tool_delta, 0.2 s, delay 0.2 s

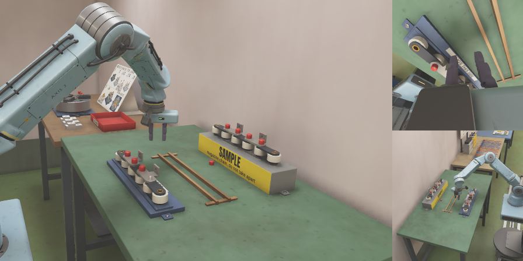R -121 343 1098, -1 100 10, 100 0 9, 29. Base. Camera 454, 1 28 96, 100 -5 0

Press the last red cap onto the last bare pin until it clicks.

R515559515496507532500 B500500500
